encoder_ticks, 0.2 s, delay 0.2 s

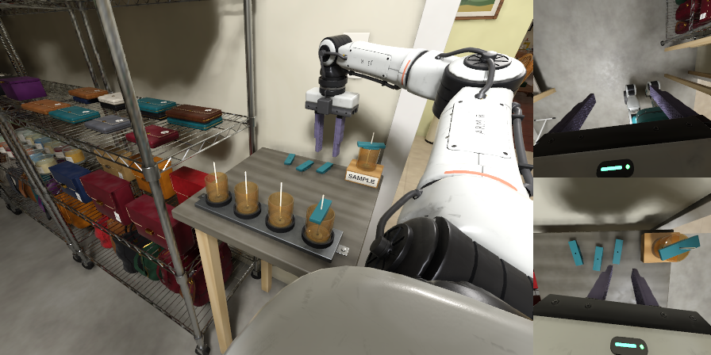R joints 23 110 -26 68 -79 94 -109, 271 -727 95, -3 -11 -99, -98 19 1, 44. L joints 160 23 -132 75 149 -106 36, 396 193 329, 0 0 -100, 0 -100 0, 128. Torso joints 214. Base. Head -61 31. Camera 114 -79 387, 42 -75 -52, -87 -49 0
2315,3299,1754,2822,1150,3117,805,44,3873,2314,552,2903,3741,842,2457,128,214,0,0,2048,1355,2403

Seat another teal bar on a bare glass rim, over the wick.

2180,3232,1869,2706,1096,3085,759,44,3873,2314,551,2902,3741,841,2456,128,214,0,0,2048,1356,2403
